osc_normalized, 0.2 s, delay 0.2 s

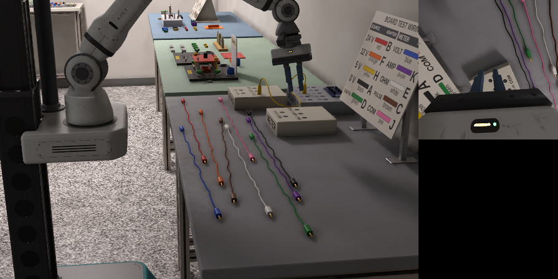R 675 -120 165, 14 -16 -98, -91 37 -19, 20. Base. Camera 218 -1826 590, 11 94 -32, 99 -12 -1

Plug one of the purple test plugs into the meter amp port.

[-0.083, -0.284, -0.046, -0.139, 0.053, 0.059, 0.63, 0.000, 0.000, 0.000]
